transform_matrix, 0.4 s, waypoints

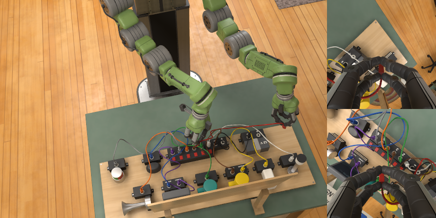R 642 2 207, 16 -15 -97, -60 77 -22, 0, tips 18 -3 145, 18 6 145, -18 8 146, -18 -7 147. L 641 369 203, 21 15 -97, 64 72 25, 0, tips 18 2 146, 18 -7 146, -18 -8 146, -18 7 147. Base. Camera 1217 -135 1496, -49 3 -87, 19 98 -8
right matrix: -0.780 -0.604 0.164 0.642 -0.625 0.766 -0.153 0.002 -0.033 -0.221 -0.975 0.207; gripper: 0.000; thumb: 0.018 -0.003 0.145; index: 0.018 0.006 0.145; middle: -0.018 0.008 0.146; ring: -0.018 -0.007 0.147
left matrix: -0.736 0.642 0.215 0.641 0.675 0.723 0.150 0.369 -0.059 0.255 -0.965 0.203; gripper: 0.000; thumb: 0.018 0.002 0.146; index: 0.018 -0.007 0.146; middle: -0.018 -0.008 0.146; ring: -0.018 0.007 0.147
base: 0.000 0.000 0.000

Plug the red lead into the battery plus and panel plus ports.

right matrix: -0.881 -0.345 0.323 0.649 -0.348 0.936 0.050 0.076 -0.320 -0.068 -0.945 0.199; thumb: 0.018 0.027 0.123; index: 0.018 -0.037 0.110; middle: -0.018 -0.038 0.108; ring: -0.018 0.039 0.108
left matrix: -0.875 0.358 0.327 0.649 0.361 0.931 -0.053 0.340 -0.323 0.072 -0.944 0.195; thumb: 0.018 -0.030 0.122; index: 0.018 0.039 0.108; middle: -0.018 0.037 0.109; ring: -0.018 -0.038 0.109
